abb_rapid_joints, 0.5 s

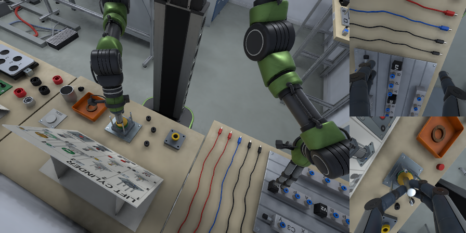R joints -26 5 88 5 -64 169, 476 -22 114, -15 -11 -98, -80 -57 19, 6, tips 0 -11 144, 12 11 146, -12 14 146. L joints 41 33 51 -27 -113 -45, 442 593 140, 0 0 -100, -100 0 0, 126, tips 0 75 145, 12 -74 147, -12 -74 147. Torso joints 845. Base. Camera 807 267 726, -56 -12 -82, -35 93 10
T_ROB_R: MoveAbsJ [-26.0,5.0,88.1,5.1,-64.3,169.5], vmax, fine, tool0;
T_ROB_R: g_MoveTo 5.9;
T_ROB_R: Set_thumb [0.0,-10.7,143.8];
T_ROB_R: Set_index [11.5,10.9,145.9];
T_ROB_R: Set_middle [-11.5,13.7,145.8];
T_ROB_L: MoveAbsJ [40.8,32.5,50.9,-27.2,-113.3,-45.0], vmax, fine, tool0;
T_ROB_L: g_MoveTo 126.1;
T_ROB_L: Set_thumb [0.0,75.2,145.4];
T_ROB_L: Set_index [11.5,-74.1,146.5];
T_ROB_L: Set_middle [-11.5,-74.1,146.5];
Set_torso [845.0];
Set_base [0.0,0.0,0.0];

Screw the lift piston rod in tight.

T_ROB_R: MoveAbsJ [-26.4,5.2,88.1,5.3,-64.8,168.7], vmax, fine, tool0;
T_ROB_R: g_MoveTo 9.8;
T_ROB_R: Set_thumb [0.0,-13.6,143.8];
T_ROB_R: Set_index [11.5,13.0,145.9];
T_ROB_R: Set_middle [-11.5,15.7,145.9];
Set_base [0.2,0.2,0.0];
